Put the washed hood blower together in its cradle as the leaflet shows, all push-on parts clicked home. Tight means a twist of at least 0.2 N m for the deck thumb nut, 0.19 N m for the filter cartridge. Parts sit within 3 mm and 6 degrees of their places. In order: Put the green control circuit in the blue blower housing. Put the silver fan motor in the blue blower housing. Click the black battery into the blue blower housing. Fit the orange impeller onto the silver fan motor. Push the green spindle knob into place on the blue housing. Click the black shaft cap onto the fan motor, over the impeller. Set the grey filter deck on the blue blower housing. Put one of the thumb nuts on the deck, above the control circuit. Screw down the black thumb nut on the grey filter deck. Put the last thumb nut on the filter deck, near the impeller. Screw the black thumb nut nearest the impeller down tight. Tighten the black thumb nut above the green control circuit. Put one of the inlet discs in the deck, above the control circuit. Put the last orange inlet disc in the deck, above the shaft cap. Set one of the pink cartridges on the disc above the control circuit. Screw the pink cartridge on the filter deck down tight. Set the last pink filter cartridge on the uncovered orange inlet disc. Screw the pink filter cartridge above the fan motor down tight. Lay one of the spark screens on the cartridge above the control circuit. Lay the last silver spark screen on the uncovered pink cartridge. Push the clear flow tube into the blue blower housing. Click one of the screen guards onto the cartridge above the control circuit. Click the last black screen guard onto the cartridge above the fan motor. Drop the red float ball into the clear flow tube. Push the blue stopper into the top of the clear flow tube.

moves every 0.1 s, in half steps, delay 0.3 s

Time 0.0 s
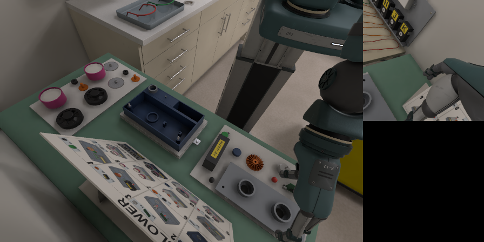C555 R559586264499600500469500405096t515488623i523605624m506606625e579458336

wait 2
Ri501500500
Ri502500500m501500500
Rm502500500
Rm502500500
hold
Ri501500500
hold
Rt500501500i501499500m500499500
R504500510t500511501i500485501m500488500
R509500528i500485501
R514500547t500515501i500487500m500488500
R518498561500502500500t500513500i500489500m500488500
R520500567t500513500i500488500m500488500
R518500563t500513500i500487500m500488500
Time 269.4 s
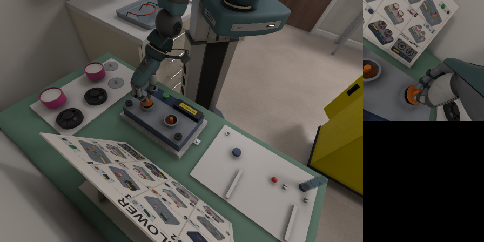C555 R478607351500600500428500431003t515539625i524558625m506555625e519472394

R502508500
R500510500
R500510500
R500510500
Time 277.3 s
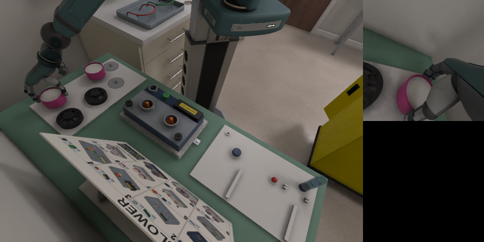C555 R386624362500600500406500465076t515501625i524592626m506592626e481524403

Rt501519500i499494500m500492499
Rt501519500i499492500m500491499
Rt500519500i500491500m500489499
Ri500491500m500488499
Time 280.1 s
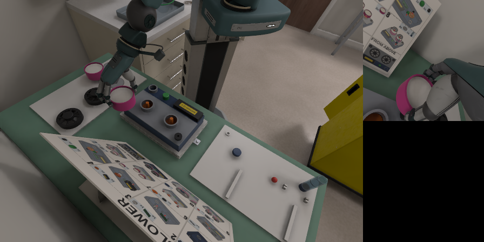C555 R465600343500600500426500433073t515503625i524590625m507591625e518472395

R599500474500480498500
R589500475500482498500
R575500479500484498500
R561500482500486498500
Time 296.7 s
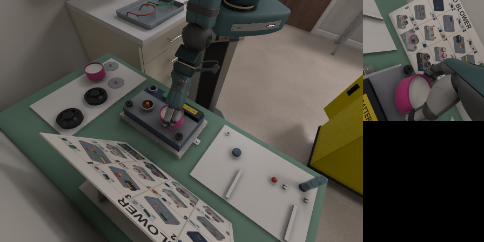C555 R501608333480598505473500404073t515502625i524591625m506590625e531472384

R496500502495526482500
R496500504493528482500
R496500504491528484500
R496500504491526484500t505515501
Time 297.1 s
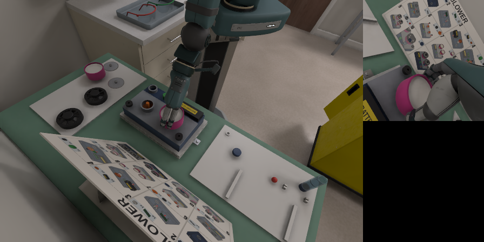C555 R501608333487599505463500407073t513502624i524591625m506591625e530472385

R496500504491526484500
R496502504491528484500t507515501
R496502506489528486500
R496502506487528485500t509515501
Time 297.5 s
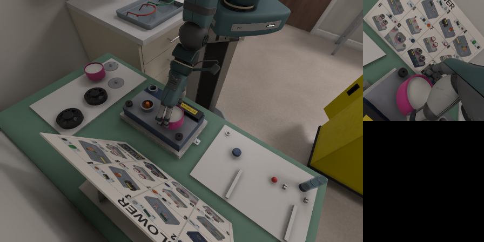C555 R501608333502600499444500417073t511503624i524591625m507591625e529472385

R496502506487528485500
R498502506488522490500
R498502504494512494500t510515500m499490500
hold
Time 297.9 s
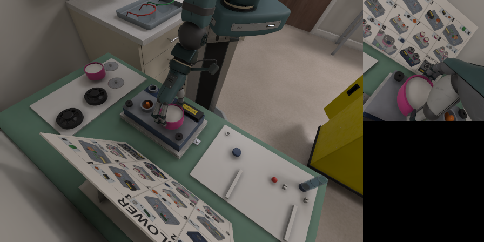C555 R501608333511599488429500430073t511502625i524591625m507591625e528473385

hold
hold
hold
Rt503507500i499496500m499494500
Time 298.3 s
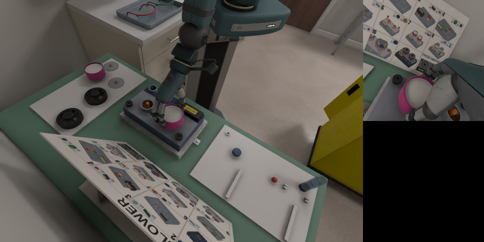C555 R501608333514598484424500435073t515503625i524591625m507592625e528473385

Rt499500500i500499500m500499500
Rt500498500i500502500m500502500
Rt500496500i500504500m500504500
Rt500496500i500504500m500504500
hold
Ri500502500
Rt500499500i499501500
Ri499501500
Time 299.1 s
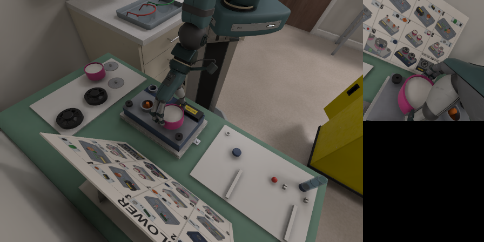C555 R501608334514598484423500436081t515499624i525594625m507595625e528473385

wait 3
R500482500t500496500i500504500m500504500
R496466504
R481460517500504502500
R461464533502508502500
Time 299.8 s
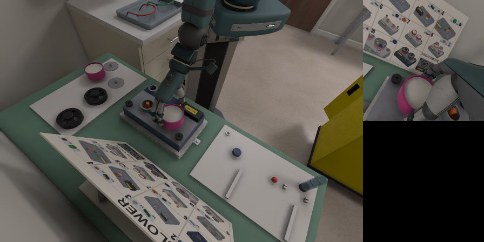C555 R500608334514598484423500436085t515497624i524597625m507597625e528473385

R438478548504514502500
R424492561504518502500
R419500567506518504500
R417500567506518504500
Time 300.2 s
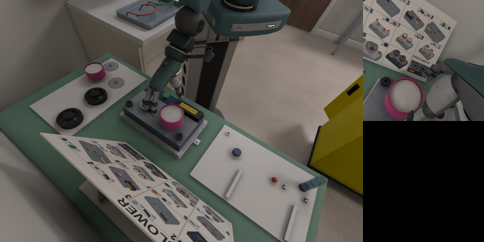C555 R495600338512598484421500439093t515493624i524601625m507601625e530468392

R415500569506518504500
R415500569506518504500
R415500571506516504500
R415500571506516504500
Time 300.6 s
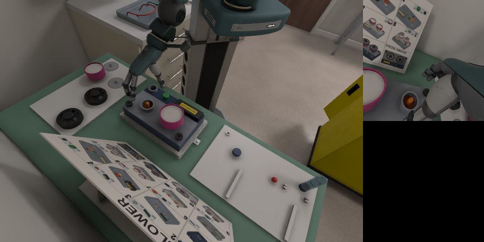C555 R478599352508599486413500451093t515493624i524601625m507601625e524467399

R415500571506516504500
R415500569506514502500
R417500571506514502500
R417500571506514502500
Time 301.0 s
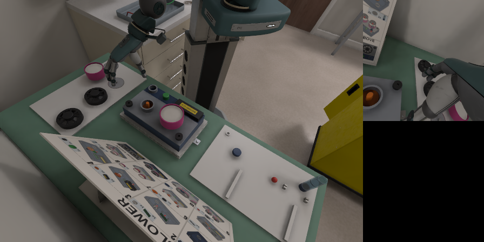C555 R460599366504599489408499462093t515493624i524601625m507601625e517468405

R417498569506512502500
R417500571506512502500
R417500571506512502500
R417502569506510502500
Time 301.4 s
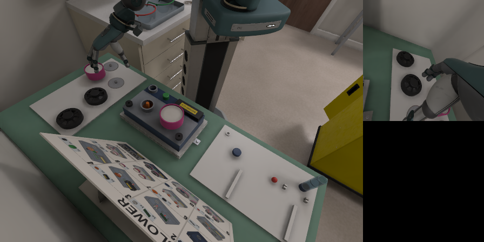C555 R442599380502600493404500472093t515493624i524601625m507601625e510471412

R417506569506508502500
R424514565506508502500
R442532550504506500500
R463546535504504500500
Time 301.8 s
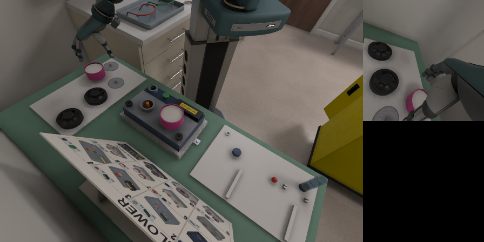C555 R424600395501600497402500479093t515493624i524601625m507601625e503475418

R481546519
R494536508
R500520502
hold
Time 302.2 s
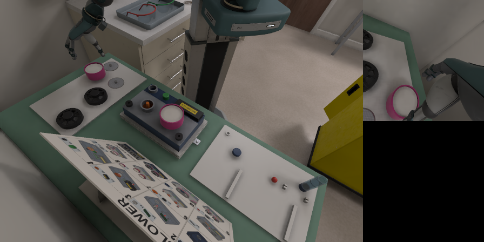C555 R413608404501600500401501483093t515493624i524601625m507601625e493485421

hold
hold
R502514498500500502500
R504528496
R504538496
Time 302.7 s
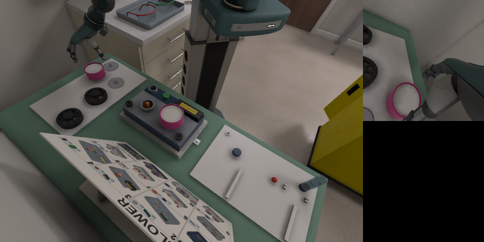C555 R413611404500600500401501483093t515493624i524601625m507601625e491487421

R502542498
R500538500
R500530500
R500522500
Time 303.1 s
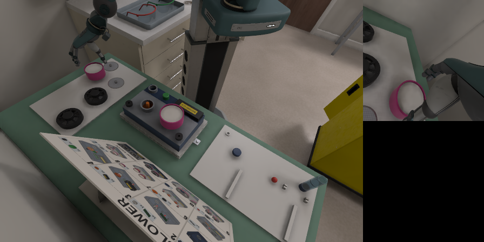C555 R414617404500600500401500483093t515493624i524601625m507601625e488492421

R500516500
hold
hold
hold
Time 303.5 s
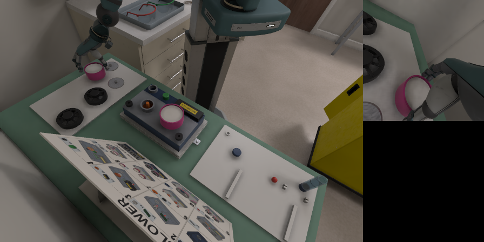C555 R413623404500600500401500483093t515493624i524601625m507601625e486496420

Rt500505500i500495500m500494500
hold
Rt500505500i500495500m500494500
Rt500504500i500495500m500494500
Rt500505500i500495500m500494500
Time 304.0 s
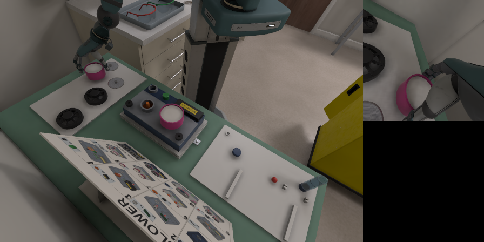C555 R414624404500600500401500483091t515494624i524600625m507600625e486496420

Rt500505500i500495500m500495500
Rt500499500i500495500m500500501
Rt500504500i500499500m500498500
Rt500512501i500496501m500494500
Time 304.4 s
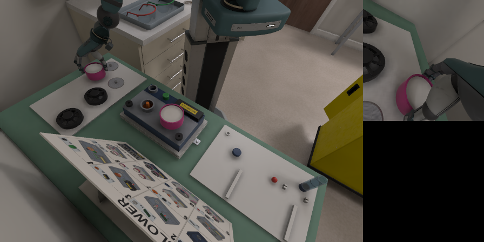C555 R413624404500600500401500483076t515500624i524591625m507591625e486496420

R500500500500500500500t501521500i499493500m500491499
Rt501520500i499491500m500491499
Rt501520500i499490500m500490499
Rm500489499
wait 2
R500482500
R502462498
R508438494500498500500
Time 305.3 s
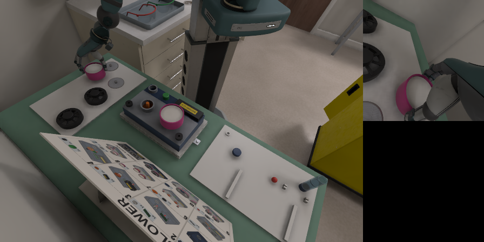C555 R413624404500600500401500483073t515502625i524591625m507590625e486496420

R516422489
R531420473500494500500
R550428458500490500500
R566448444500486500500
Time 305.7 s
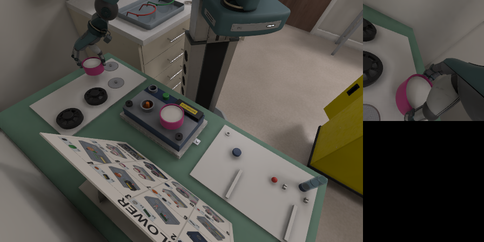C555 R415612403499600500402499482073t515502625i524591625m507590625e492487420

R576470435500484498500
R581488429500482498500
R583498427500480498500
R583500427500478500500
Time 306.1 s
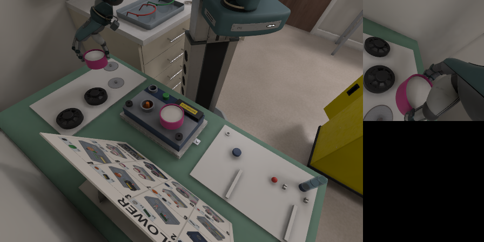C555 R428600392499600500404499473073t515502625i524591625m507590625e503475417

R583500427500478500500
R585500427500478498500
R585500425500478498500
R585500425500476498500
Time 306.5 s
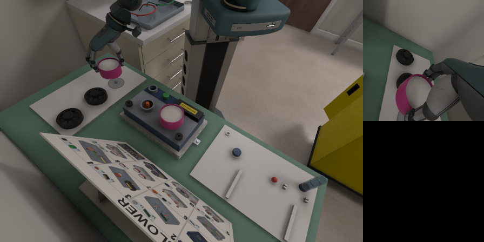C555 R446600377499600500409499458073t515502625i524591625m507590625e510471410

R583500427500476500500
R579500431500478500500
R572500437500480498500
R562500446500482498500
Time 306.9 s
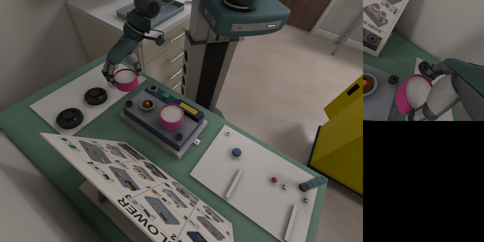C555 R463600362499600501418500443073t515502625i524591625m507590625e517469404

R550502456498486500500
R531508471498492500500
R515516487500496500500
R504512494
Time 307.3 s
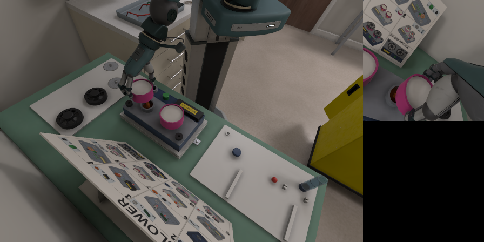C555 R476600352499600500426500432073t515502625i524591625m507590625e522468399

R502504496
hold
R502500500500500500500
hold
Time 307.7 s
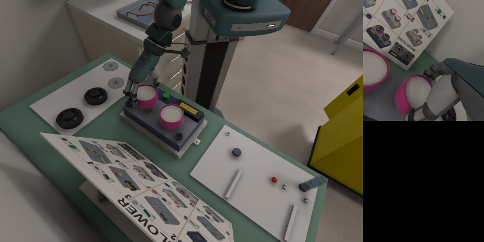C555 R478603350500600500428500431073t515502625i524591625m507590625e522469397

hold
R502504498t500518500m500490500
R502510496t500517500i499491500m500491499
R502510498i499492500
R500508500t500516500
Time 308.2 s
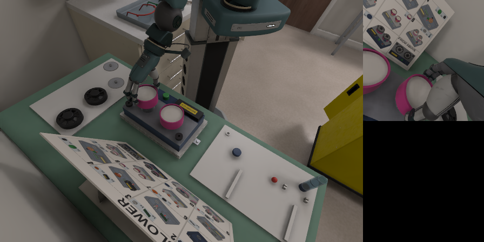C555 R478603350500600500428500431073t515502625i524591625m507590625e522469396

R500508500
R500506500500502500500
R500504502494510496500m500492500
R500504504490520490500i499493501
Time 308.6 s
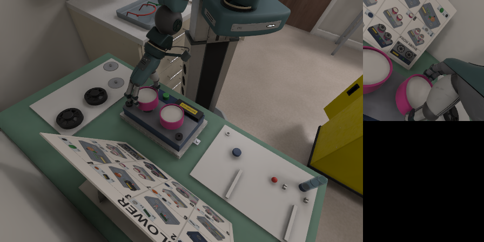C555 R478605349500600500428500431073t515502624i524590625m507590625e520471395

R500504504486524487500
R498504504486526489500
R498504504484526489500
R500504504484526489500
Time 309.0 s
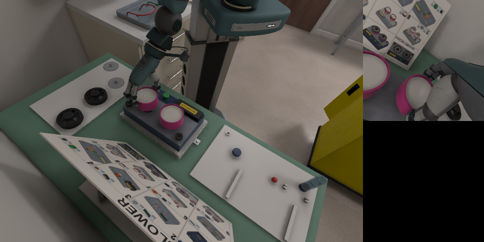C555 R478605349504600495422500438073t514502624i524590625m507590625e520471395

R500506506482526489500t502515500
R500506506482526491500
R500504506480526491500
R502506504478528491500
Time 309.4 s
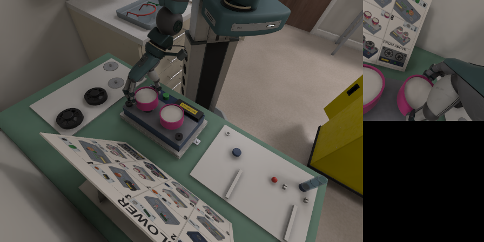C555 R478605350509598482411500454073t514502624i524590626m507590625e519472395

R502506504476528491500
R502504506478524493500
R502500504486514497500
R502496502494506498500
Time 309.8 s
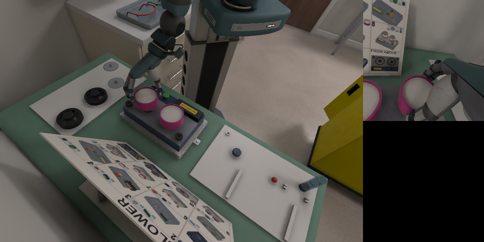C555 R478606350510592463403500475074t514502624i524590626m506590625e517473395

R502494500
R502492500t503515501
R502492500
hold
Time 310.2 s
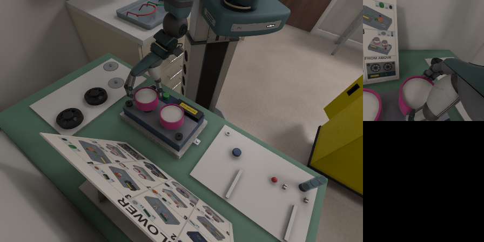C555 R478605350509590457402500481074t514502624i524591626m506591625e516474395

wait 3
R500498500t502508501i499496500m500496500
R500500500t501500500i500501500m500499500
R502500500t500498500i500502500m500502500
Rt500496500i500504500m500505500
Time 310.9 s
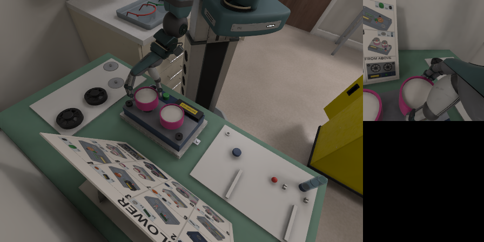C555 R478605350509590457402500481074t514502625i524591626m506591625e516474395

Rt500496500i500505500m500505500
R500502500502498500500i500503500
R500498498510490502500t501498500i500502500m500503500
R500496496520480505500i500501500
R500496496522476507500m500502500
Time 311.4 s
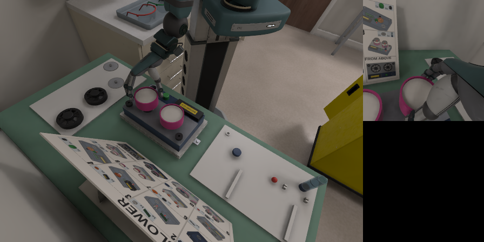C555 R478605350509590457402500481084t514497625i524596626m506595626e516474395

R500498496522474507500i500501500
R500498496520474509500t501500500
R500498496518474509500
R502498496518474509500
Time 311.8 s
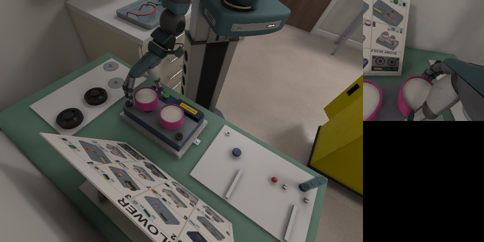C555 R478605350510596473406500465087t514496625i524598626m506598626e518472396

R502498496518474509500
R500498496516476509500
R500500496514476511500
R502500496514474511500
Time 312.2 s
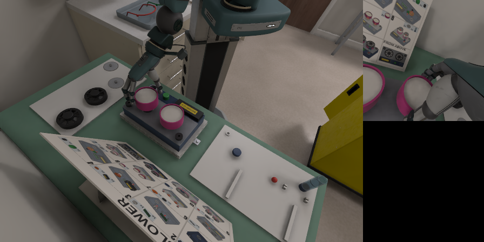C555 R478605350508599486414500449087t515496625i524598626m506598626e519471396

R502500496514476511500
R496500494508486506500
R493500486
R507500464500494500500
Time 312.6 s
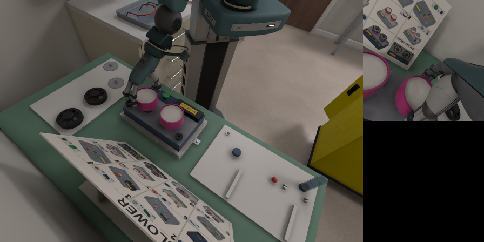C555 R478605349501600499426500432087t515496625i524598626m506598626e520471395

R522500441500488500500
R513500430500488500500
R491500428500490500500t500505501
R466500439498496500500t499506501
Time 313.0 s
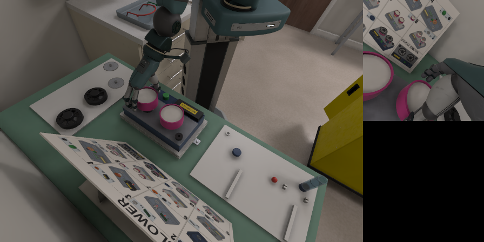C555 R480605343500600500431500427091t515492624i524598626m506598626e521472392

R450500454498502500500t496507501
R437500478498506500500
R432500501500510500500t493503501
R435500528500514500500t491501500
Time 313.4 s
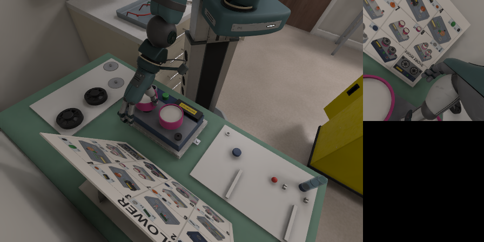C555 R475605331500600501434501425089t520494624i524598626m506598626e521475388

R444502548498514502500t491498499
R464502563498514502500t493495499
R483500571500512500500t496493499
R509500572500510500500t498491498
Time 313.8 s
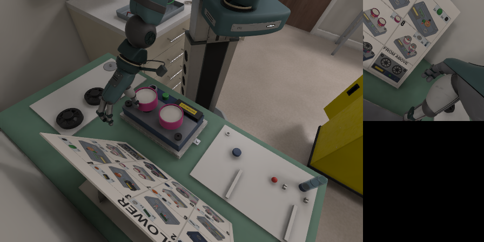C555 R461605333501600500428501431081t515502626i524598626m506598626e515479389

R532500565500506500500t501492498
R550500546500500500500t504492498
R563502526500496500500t505493499
R568502499500490500500t507495500
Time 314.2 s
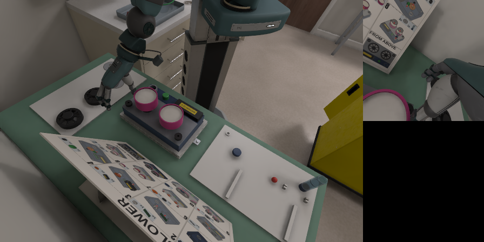C555 R460605347500600500422500437084t509499625i524598626m506598626e513476394

R567500474502484498500t507498500
R556500452502484498500t507501501
R540502437500484498500t505503501
R517502429500486500500t503504501
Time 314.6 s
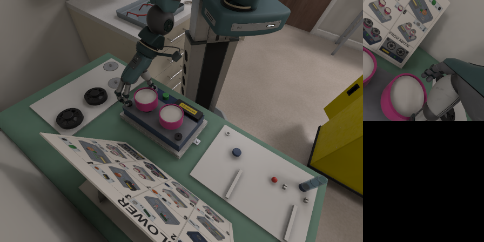C555 R475605349500600500427500432093t513490623i524598626m506598626e519472395

R495500430500490500500t502505501
R470500439498498500500t500506501
R452500454498504500500t498506501
R437500478500508500500t497505500
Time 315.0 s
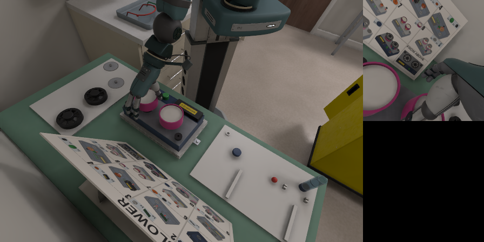C555 R479606337500600501434500425092t518491624i524598626m506598626e521473390

R432500503500510500500t495503500
R435500530500512502500
R444500548500514502500t494498500
R464500563500514500500t496496500
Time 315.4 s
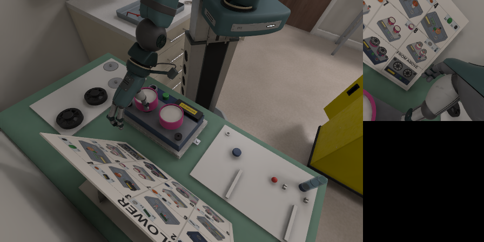C555 R466606330501600500430501428084t520499625i524598626m506598626e516479387

R485500573500514500500t496494499
R511502574500510500500t497492499
R534502565500506500500t500490498
R552502546500500500500t503490498
